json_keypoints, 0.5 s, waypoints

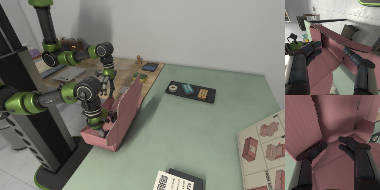R 504 -25 75, 11 49 -87, 0 87 49, 27, tips 0 -21 145, 12 23 146, -12 23 147. L 382 139 114, 19 -72 -66, 0 67 -74, 55, tips 0 37 146, 12 -35 147, -12 -36 147. Base. Camera 818 -402 588, -31 74 -59, 93 36 -4
{"right": {"points": [490.8, -83.3, 179.3, 503.7, -45.2, 63.8, 503.9, -4.4, 86.8], "thumb": [0.0, -21.1, 144.8], "index": [11.5, 22.6, 146.3], "middle": [-11.5, 23.2, 146.8]}, "left": {"points": [359.5, 225.8, 193.1, 382.2, 164.2, 85.8, 382.2, 113.5, 141.2], "thumb": [0.0, 36.9, 145.5], "index": [11.5, -34.9, 147.0], "middle": [-11.5, -35.5, 146.6]}, "base": [0.0, 0.0, 0.000]}

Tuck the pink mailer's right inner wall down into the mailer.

{"right": {"points": [502.8, -66.9, 161.1, 514.2, -31.9, 44.4, 515.2, 11.0, 67.5], "thumb": [0.0, -25.7, 146.1], "index": [11.5, 20.6, 146.3], "middle": [-11.5, 21.2, 146.8]}, "left": {"points": [355.5, 234.2, 166.5, 378.4, 172.2, 59.5, 378.0, 121.6, 115.4], "thumb": [0.0, 37.5, 145.2], "index": [11.5, -35.1, 147.0], "middle": [-11.5, -35.1, 146.5]}, "base": [-0.4, 0.3, 0.000]}
